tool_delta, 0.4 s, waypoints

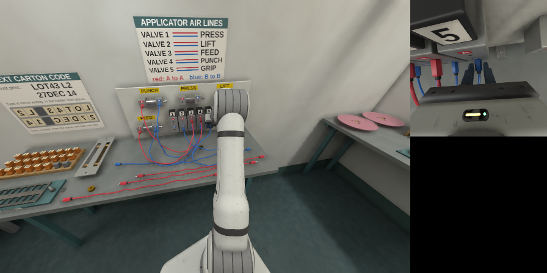R 33 516 803, -21 87 45, 97 14 18, 21. Base. Head -29 37. Camera 601, 0 60 80, 100 0 0

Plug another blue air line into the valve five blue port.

R497500498500500500481 B500500500
